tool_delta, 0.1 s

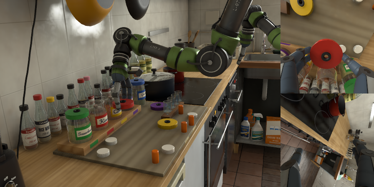R 502 230 1512, -24 65 72, -21 -76 62, 126, tips 0 -75 146, 12 74 147, -12 74 147. L -87 318 982, 0 100 1, -29 0 -96, 74, tips 0 44 145, 12 -47 147, -12 -47 147. Base. Camera 460, -2 28 96, 100 6 0

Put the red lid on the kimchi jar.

R500500500i500500500m500500500 L440505464500501492485t500477497i500520498m500520498 B500500500
